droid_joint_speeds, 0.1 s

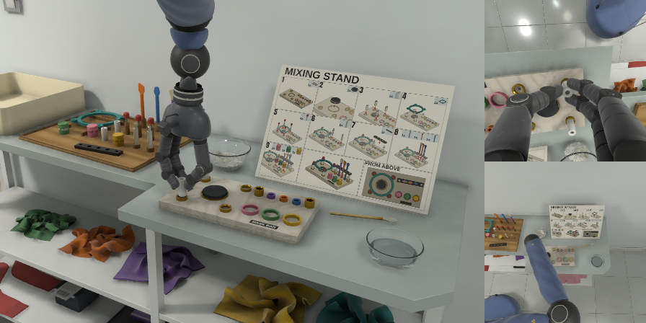R joints 107 56 -124 113 -66 5 40, 662 -367 71, -3 7 -100, -26 96 7, 3, tips 0 -14 176, 15 12 177, -15 10 177. Torso joints 742. Base. Camera 134 -1137 518, 62 68 -40, 75 -66 3

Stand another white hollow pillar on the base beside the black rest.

[-0.04, 0.00, 0.00, -0.01, 0.02, -0.03, -0.01, 1.00, 0.000, 0.000, 0.000, 0.000, 0.000, 0.000, 0.000, 0.000, 0.000, 0.000, 0.000, 0.000, 0.00]
